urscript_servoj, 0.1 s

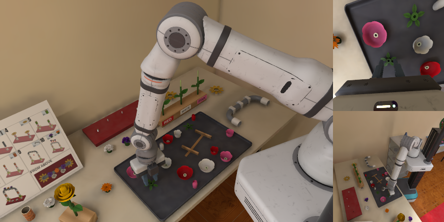R joints -51 61 104 -1 14 40, 380 389 756, 1 1 -100, 19 -98 -1, 28. Torso joints 596. Base. Camera -202 500 1553, 73 -24 -63, -36 -93 -6
servoj([-0.8835, 1.0670, 1.8109, -0.0111, 0.2516, 0.7033])
rq_move(191)
set_torso([0.596])
set_base([0.000, 0.000, 0.0000])

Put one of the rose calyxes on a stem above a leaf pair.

servoj([-0.8846, 1.0929, 1.7999, -0.0107, 0.2359, 0.7042])
rq_move(196)
set_base([0.000, 0.000, 0.0004])
